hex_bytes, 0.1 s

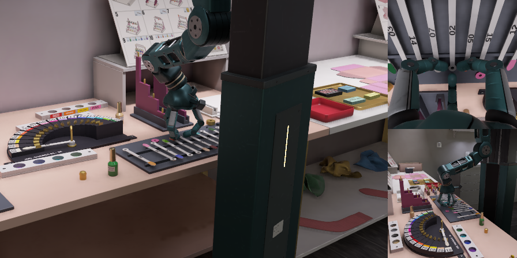R -23 548 1477, -1 100 -3, -99 -1 -15, 20, tips 0 -18 137, 16 9 137, -15 9 136. Base. Camera 564, 1 33 94, 100 -4 0

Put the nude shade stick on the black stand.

800800800800800800DDA800800800800800800800800800800800800
